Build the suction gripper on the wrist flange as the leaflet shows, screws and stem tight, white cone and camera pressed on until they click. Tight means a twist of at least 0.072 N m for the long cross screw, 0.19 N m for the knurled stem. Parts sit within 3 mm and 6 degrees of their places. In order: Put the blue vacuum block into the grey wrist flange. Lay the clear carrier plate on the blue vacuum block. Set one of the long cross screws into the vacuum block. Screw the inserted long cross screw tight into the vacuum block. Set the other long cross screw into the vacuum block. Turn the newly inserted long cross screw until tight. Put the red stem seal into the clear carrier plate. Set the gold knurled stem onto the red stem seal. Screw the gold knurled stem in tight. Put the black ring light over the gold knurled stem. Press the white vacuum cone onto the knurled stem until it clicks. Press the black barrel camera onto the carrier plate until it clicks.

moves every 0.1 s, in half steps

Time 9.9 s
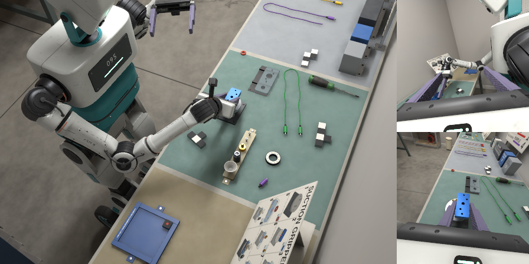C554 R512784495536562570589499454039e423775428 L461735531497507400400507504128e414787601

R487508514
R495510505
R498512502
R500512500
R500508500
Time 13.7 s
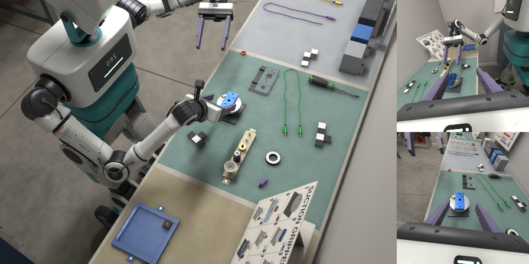C554 R504776481545562564582499443080e417779420 L497759532482538409403508523084e447769615

R459480411500520502500e457512456 L591558504523508494500
R464484418500518502500 L582552505521508494500
R473488434500516502500 L566542506517506495500
R477490447500512500500 L558536505515504497500
R477488449500512500500 L556534504515504497500
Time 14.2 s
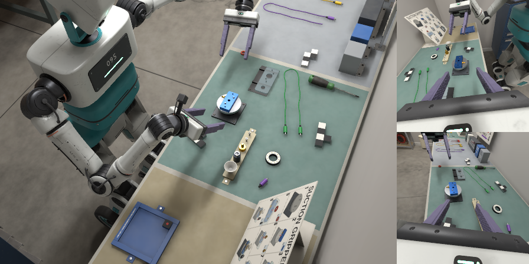C554 R495771461555563555571500430080e406781410 L518773534475554420406506533084e465750615

R477490449500512502500 L554532506515504497500e547494468
R479492449500510502500 L552530504513504496500
R479490449500512500500e477502483 L553532502513504496500
R476488443500514500500e473502483 L560538503515506495500
R470486431500516500500e466498475 L572546505519508495500
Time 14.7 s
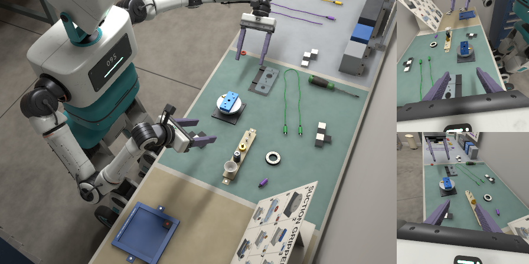C554 R489768446561563548562500421080e399782404 L533782536473565429408504539084e480752602

R468486429500516502500e466496473 L577548504519508495500
R474488440500514502500 L567544502517508495500
R483490458500510500500 L549536501515506497500
R490494476 L531526500511502498500
R494498489500502500500 L516518499507500497500
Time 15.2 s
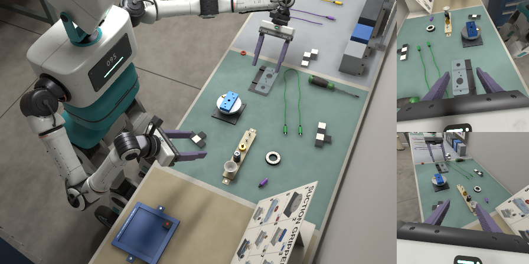C554 R483765431566563541553500415080e392781398 L548793537470575441411499545084e494748581

L508512499
L504506499500500498500
L500502498
hold
hold
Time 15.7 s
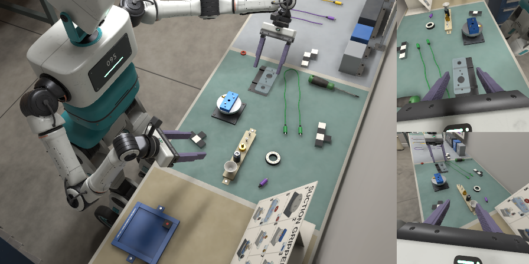C554 R483765431566563541552500415080e391781398 L549795536470576442411500545084e494748580

hold
hold
L503504496500500500490
L503508492
L505514487
L505522485
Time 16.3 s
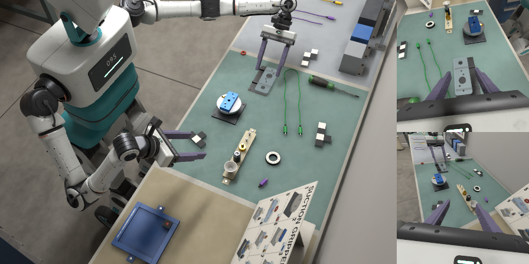C554 R483765431566563541552500415080e392781398 L550797534470575442411500545074e495749579

L503526484
L501526486
L500522490
L499518494
L498512498
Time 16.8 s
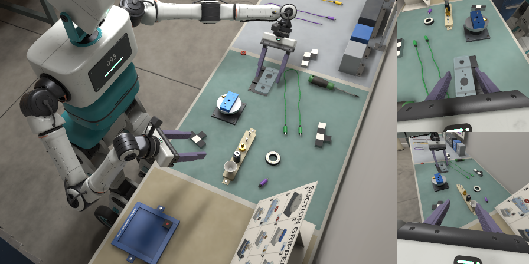C554 R483765431566563541552500415080e392781398 L550803532470576442411500545074e495751576

L498506498
hold
hold
L500500500
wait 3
L500500500500500500460
L500500500500500500460
L500500500500500500460
hold
hold
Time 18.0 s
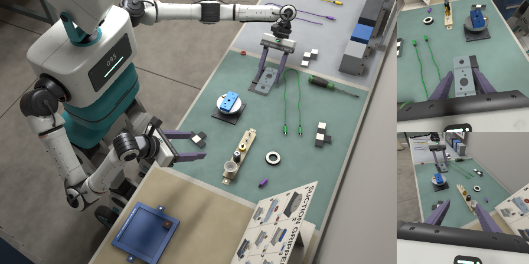C554 R483765431566563541552500415080e391781398 L550804531470576442411500545056e495751576

L500500500500500500460
L500500500500500500490
L500500500500500500490
L500496500500500500490
L500490500
L500480500
L500466500
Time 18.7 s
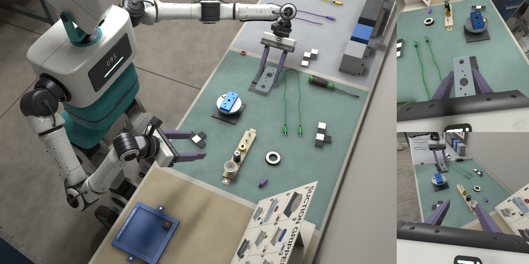C554 R483765431566563541552500415080e391781398 L550801531470576442411500545055e495751577

L496454497
L489448492
L477446480
L461450466
L446458453e479510539
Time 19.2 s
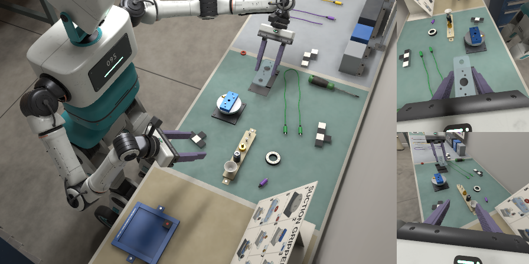C554 R483765431566563541552500415080e391781398 L545788527471576442411500545055e493750583

L433468443e478508541
L426478438e480512533
L424484435e482516521
L425490433
L426500436
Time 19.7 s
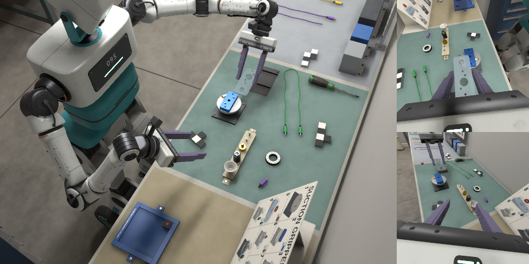C554 R483765431566563541552500415080e392781398 L525782509471576442411500545055e487754591

L434506441
L442510449
L458512462
L476512477
L488510490
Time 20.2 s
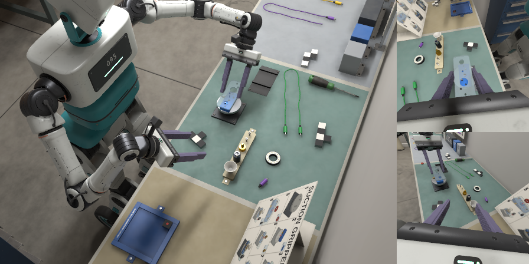C554 R483765431566563541552500415080e391781398 L511784497470576442411500545055e485757591

L495508495
hold
hold
hold
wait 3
L495500493
